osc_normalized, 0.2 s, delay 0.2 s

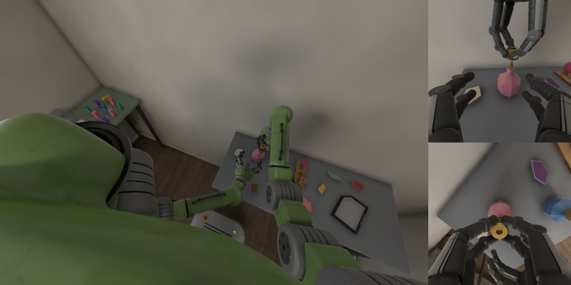R 563 -62 135, 0 0 -100, -66 -75 0, 5, tips 19 -10 145, 18 11 145, -18 10 145, -18 -10 145. L 486 -23 96, 96 -10 -27, -10 -99 0, 89, tips 18 52 146, 18 -52 147, -18 -52 147, -18 51 147. Base. Camera 95 28 822, 48 21 -85, 40 -92 0

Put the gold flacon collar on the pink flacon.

[0.002, -0.003, -0.001, 0.000, 0.000, 0.000, 1.00, 0.005, 0.011, -0.007, 0.000, -0.018, -0.008, 0.000, -0.016, -0.011, 0.000, 0.018, -0.012, 0.055, -0.022, -0.026, 0.000, -0.016, -0.032, -0.41, 0.000, 0.000, 0.000, 0.000, 0.000, 0.000, 0.000, 0.000, 0.000, 0.000, 0.000, 0.000, 0.000, 0.000, 0.000]
